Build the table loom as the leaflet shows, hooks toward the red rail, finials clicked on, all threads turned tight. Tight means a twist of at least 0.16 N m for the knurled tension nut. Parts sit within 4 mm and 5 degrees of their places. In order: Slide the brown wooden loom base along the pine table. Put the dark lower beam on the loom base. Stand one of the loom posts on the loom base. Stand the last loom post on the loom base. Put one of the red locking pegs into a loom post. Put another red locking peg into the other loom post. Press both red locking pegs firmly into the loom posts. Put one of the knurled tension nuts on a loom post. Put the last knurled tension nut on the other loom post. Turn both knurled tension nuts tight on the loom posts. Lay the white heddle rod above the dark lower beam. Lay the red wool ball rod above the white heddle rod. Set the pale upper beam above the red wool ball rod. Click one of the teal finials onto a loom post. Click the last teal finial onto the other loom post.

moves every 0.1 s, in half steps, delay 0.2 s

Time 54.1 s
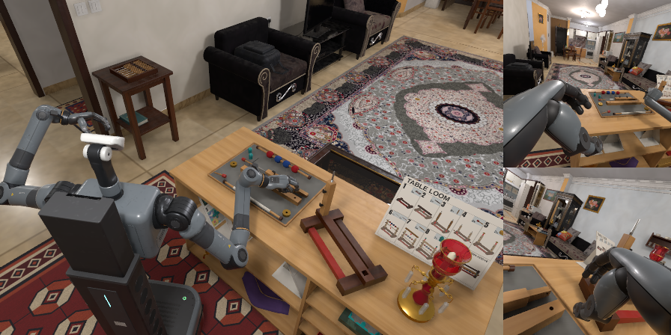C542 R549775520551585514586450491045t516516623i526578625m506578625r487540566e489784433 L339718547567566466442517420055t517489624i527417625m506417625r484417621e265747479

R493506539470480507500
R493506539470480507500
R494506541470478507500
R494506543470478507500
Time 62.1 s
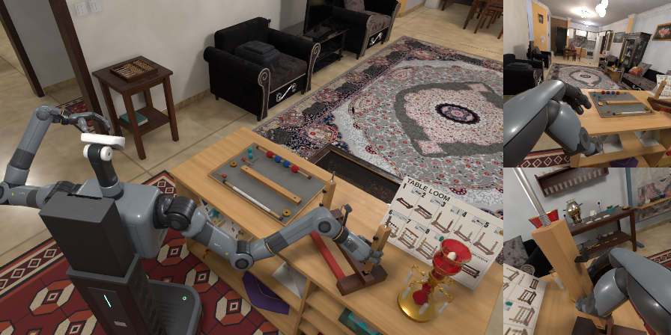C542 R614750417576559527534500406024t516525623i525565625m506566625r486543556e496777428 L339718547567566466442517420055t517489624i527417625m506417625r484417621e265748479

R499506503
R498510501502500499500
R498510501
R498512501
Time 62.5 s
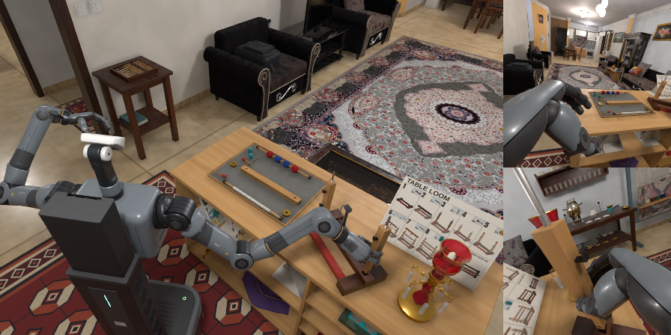C542 R614751417576559528534501406024t516525623i525565625m506566625r486543556e495777428 L339718547567566466442517420055t517489624i527417625m506417625r484417621e265748479

R498512501
R499512498502498499500
R499510498
R497512499
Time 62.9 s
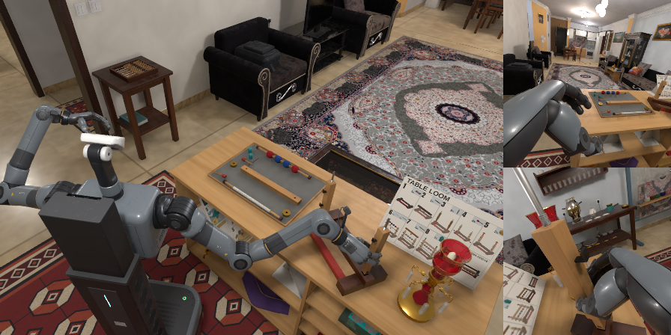C542 R614753417576558529534501406024t516525623i525565625m506566625r486543556e494779428 L339718547567566466442517420055t517489624i527417625m506417625r484417621e265748479

R498512501
R500512500
R500512500
R500512500
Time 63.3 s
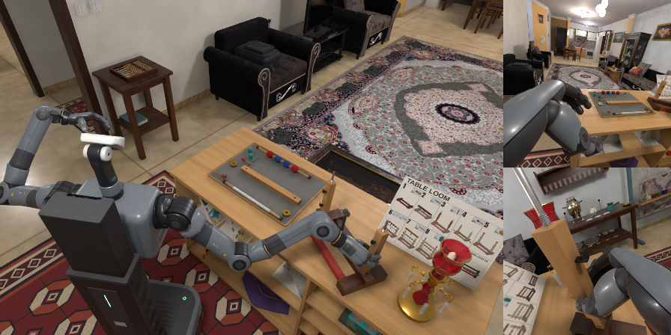C542 R614756417576558529535501406024t516525623i525565625m506566625r486543556e493780428 L339718547567566466442517420055t517489624i527417625m506417625r484417621e265748479

R498510501
R498510501e500500494
R500512500e499500492
R499512498
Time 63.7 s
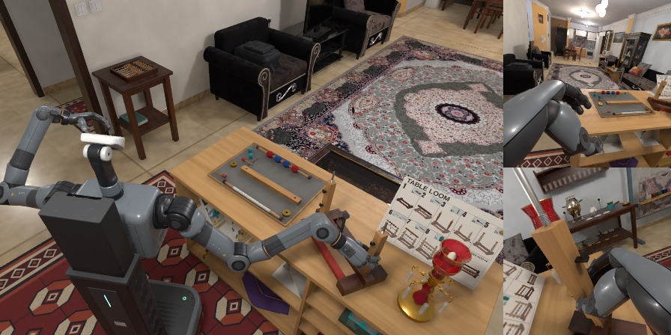C542 R614758417576558529535501406024t516525623i525565625m506566625r486543556e492781428 L339718547567566466442517420055t517489624i527417625m506417625r484417621e265748479

R499512498
R498512501
R498512501t505524493
R500510500
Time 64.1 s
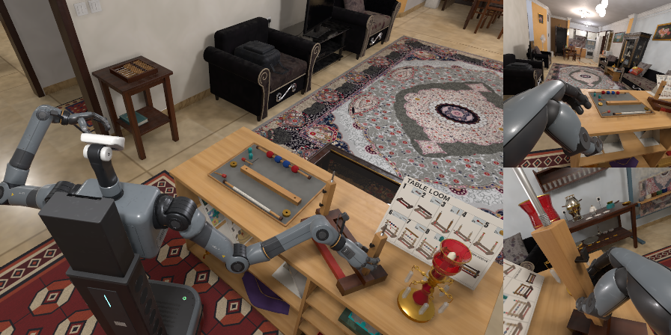C542 R614761417576558529535501406024t516525623i525565625m506566625r486543556e492782427 L339718547567566466442517420055t517489624i527417625m506417625r484417621e265748479

R499510498
R497512499
R498512501
R500512500
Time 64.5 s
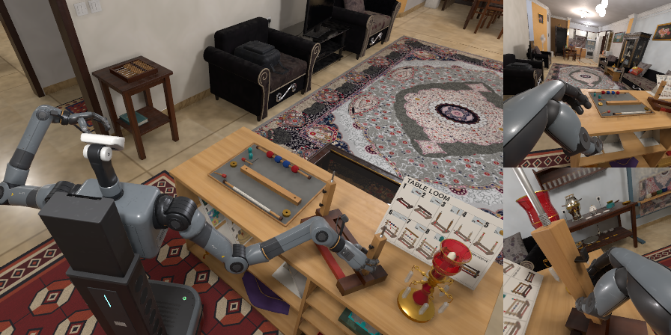C542 R614763417576558529535501406024t516525623i525565625m506566625r486543556e491782428 L339718547567566466442517420055t517489624i527417625m506417625r484417621e265748479

hold
hold
hold
R498500501
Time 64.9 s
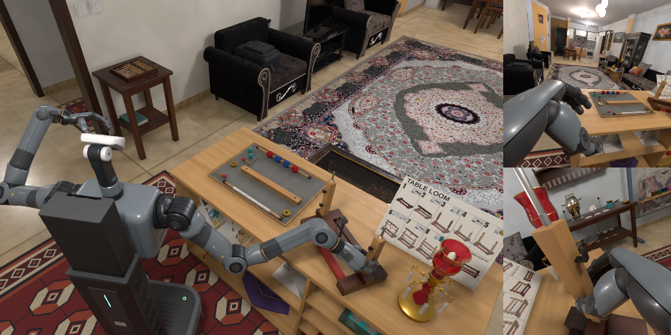C542 R614764417576558529535501406024t516525623i525565625m506566625r486543556e490783428 L339718547567566466442517420055t517489624i527417625m506417625r484417621e265748479

hold
R498500501
hold
R498500501
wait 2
R498516501
R498532501
R500534500
R500524500
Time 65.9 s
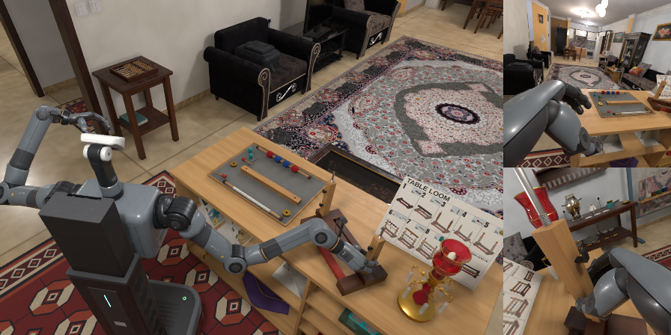C542 R614766417576558529535501406024t516525623i525565625m506566625r486543556e489784428 L339718547567566466442517420055t517489624i527417625m506417625r484417621e265748479

R498510501
R498504501
hold
hold
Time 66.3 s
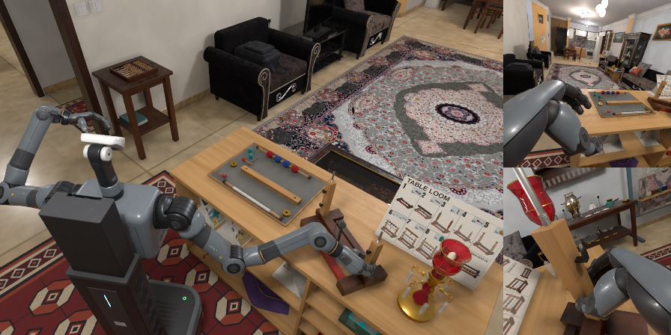C542 R613770417576558529535501406024t516525623i525565625m506566625r486543556e488785428 L339718547567566466442517420055t517489624i527417625m506417625r484417621e265748479

R500490500
R500476500
R501466502
R498466501e515484494
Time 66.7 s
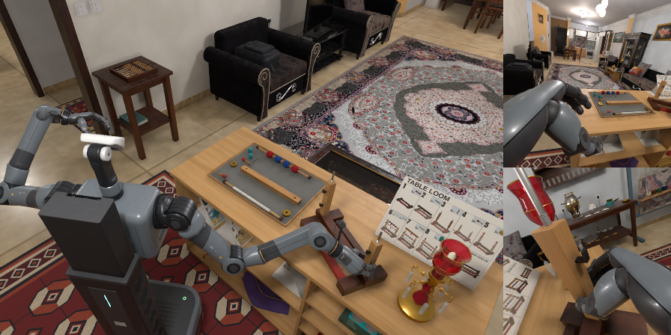C542 R614769417576558529535501406024t516525623i525565625m506566625r486543556e489784428 L339718547567566466442517420055t517489624i527417625m506417625r484417621e265748479

R498466501e514484493
R498466501
R498470501
R500468500
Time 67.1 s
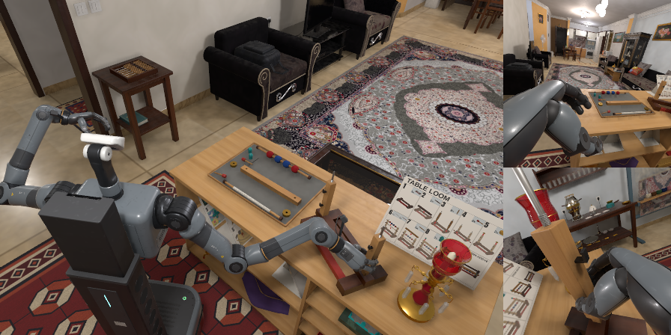C542 R614761417576558529535501406024t516525623i525565625m506566625r486543556e491782427 L339718547567566466442517420055t517489624i527417625m506417625r484417621e265748479

R500468500
R500470500
R500472500500502500500
R502480499497504499500
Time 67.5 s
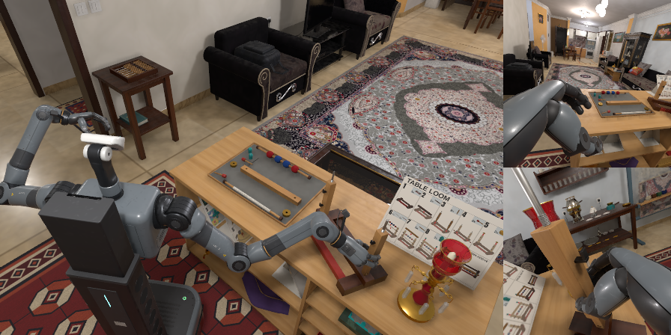C542 R614754417576558529535501406024t517525624i525565625m506566625r486543556e494779428 L339718547567566466442517420055t517489624i527417625m506417625r484417621e265748479

R502488499
R502498499
hold
Rt502525493m500490496
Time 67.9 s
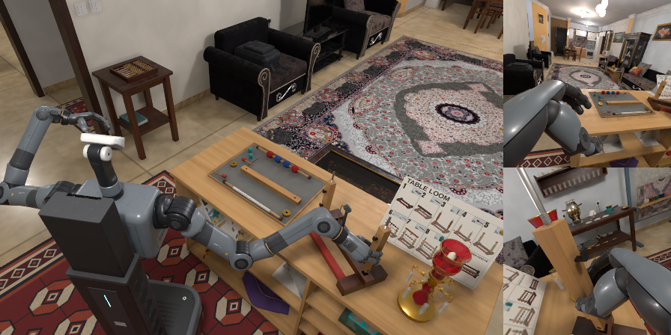C542 R614750417577558527533500406024t517524624i525565625m506565625r486543556e496777428 L339718547567566466442517420055t517489624i527417625m506417625r484417621e265748479

hold
hold
Rt504524493i499488496
Rt504523493
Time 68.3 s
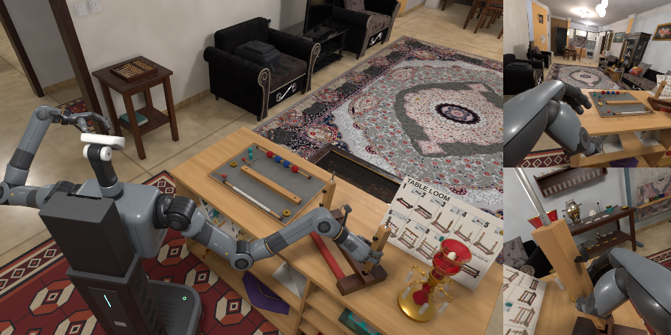C542 R614750417577558527533500406024t516525624i525565625m506566625r486543556e496777428 L339718547567566466442517420055t517489624i527417625m506417625r484417621e265748479

hold
Rt503524493
Rt503525492i499487496
hold
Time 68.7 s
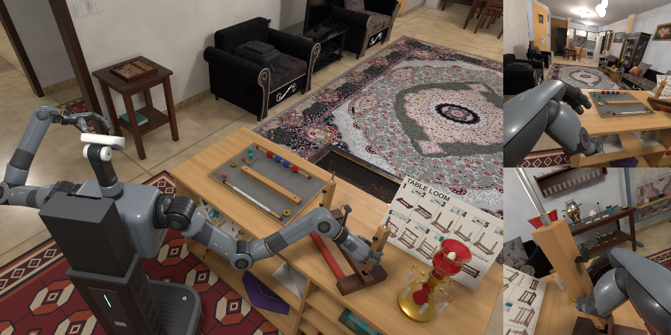C542 R614751417577558527533500406024t516525624i525565625m506566625r486543556e496777428 L339718547567566466442517420055t517489624i527417625m506417625r484417621e265748479

R499504498
R497508499
R497512499
R498512501t504526492m500488495
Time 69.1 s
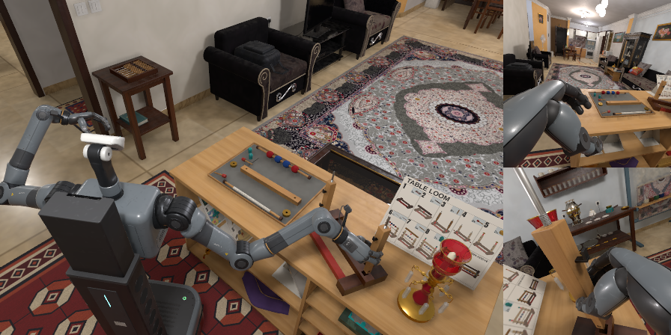C542 R614751417577558527533500406024t516525623i525565625m506566625r486543556e495778428 L339718547567566466442517420055t517489624i527417625m506417625r484417621e265748479

R498512501
R498510501
R498510501
R500512500
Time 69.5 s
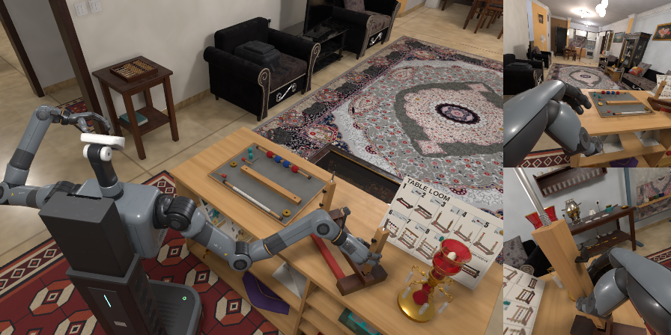C542 R614754417577558527533500406024t516525624i525565625m506566625r486543556e494779428 L339718547567566466442517420055t517489624i527417625m506417625r484417621e265748479

R499512498t504525492m500489495
R499512498
R500512500
R500512500t504526492
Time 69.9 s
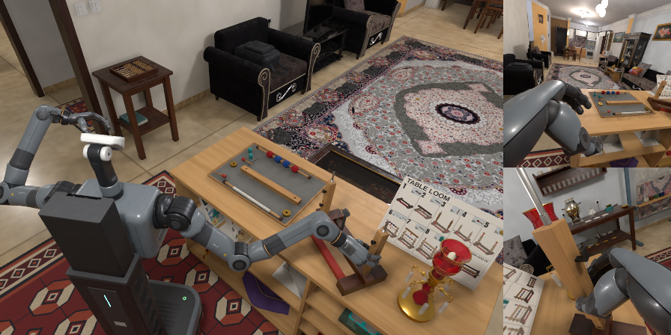C542 R614756417577558527533500406024t516525624i525565625m506566625r486543556e493780428 L339718547567566466442517420055t517489624i527417625m506417625r484417621e265748479

R500512500e499500492
R498512501
R497512499i499486495
R499512498
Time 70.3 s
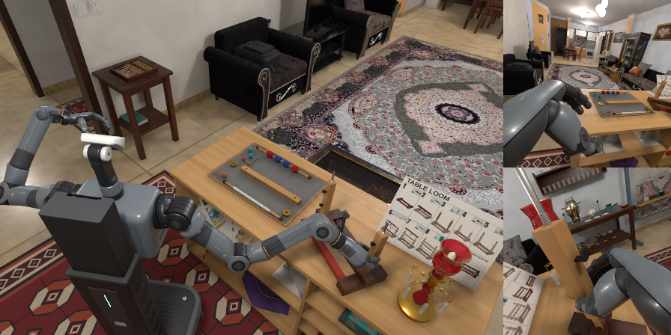C542 R614759417577558527533500406024t517525624i525565625m506566624r486543556e492781427 L339718547567566466442517420055t517489624i527417625m506417625r484417621e265748479

R500512500
R500512500t503527491m500488496
R500510500t503528490i499485495m500488495
R500510500t503529490
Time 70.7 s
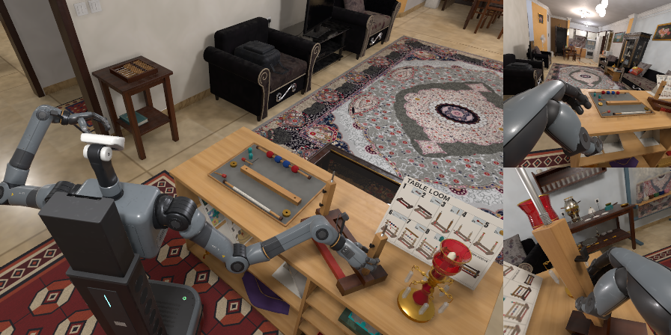C542 R614761417577558527533500406024t517525624i525565625m506565624r486543556e491782428 L339718547567566466442517420055t517489624i527417625m506417625r484417621e265748479

R500512500
R499512498t504528491m500487495
R499510498
hold
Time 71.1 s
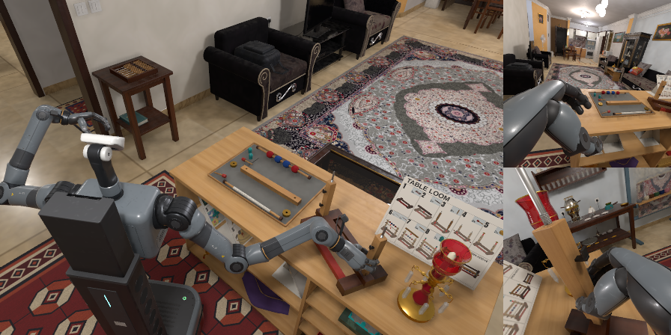C542 R614763417577558527533500406024t516525623i525566625m506566625r486543556e491783428 L339718547567566466442517420055t517489624i527417625m506417625r484417621e265748479

Rt503527491m500488495
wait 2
R500518500
R500534500t503526492i499486496
R500532500
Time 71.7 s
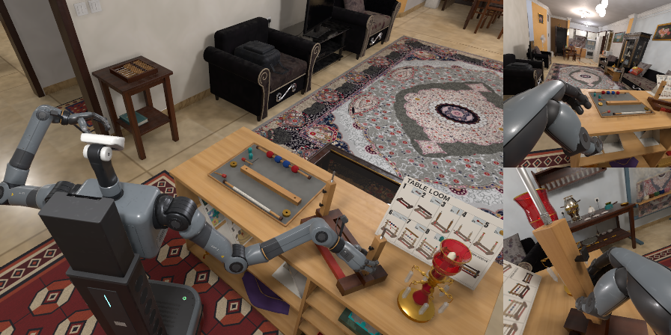C542 R614764417577558527533500406024t516525623i525566625m506566625r486543556e490783428 L339718547567566466442517420055t517489624i527417625m506417625r484417621e265748479

R500522500
hold
hold
R499502498
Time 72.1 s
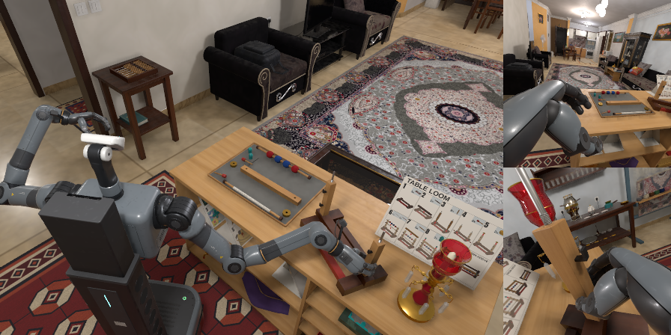C542 R614770417577558527533500406024t516525624i525566625m506566625r486543556e488785428 L339718547567566466442517420055t517489624i527417625m506417625r484417621e265748479

hold
Rt503525492m500489496
hold
Ri499487496
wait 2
R502504499t501513497i500493498m500494498
Rt500499500i500499500m500499500
R499504498i500501500m500501500
Rt500499500i500502500m500502500
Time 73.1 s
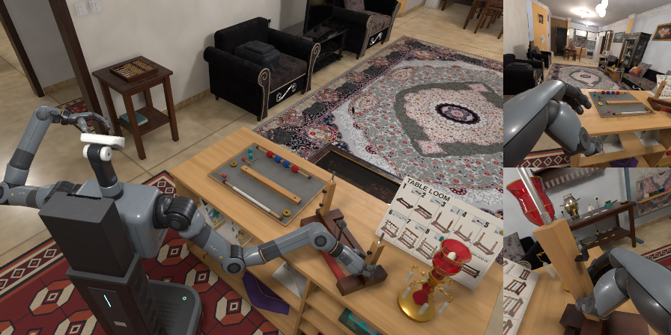C542 R614770417577558527533500406025t517524624i525566625m506566625r486543556e488785428 L339718547567566466442517420055t517489624i527417625m506417625r484417621e265748479

R500504500t500499500i500503500m500503500
Rt500498500i500503500m500503500
Rt500495500i501507500m500506500r500498504
Rr500497506
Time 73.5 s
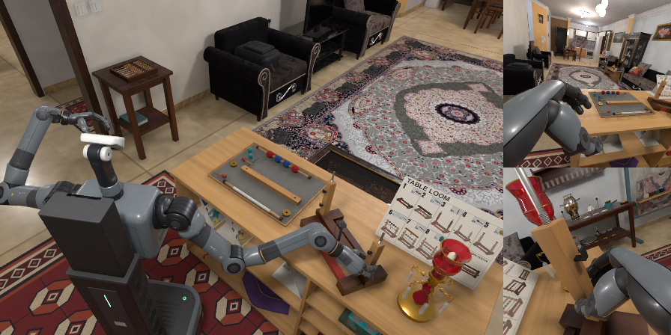C542 R614771417577558527533500406031t517521624i526569625m506569625r486543556e488785428 L339718547567566466442517420055t517489624i527417625m506417625r484417621e265748479

Rt500498500i500504500r500498507
Rt500501500r500499506
Rr500500504
R501502502i500499500r500500503
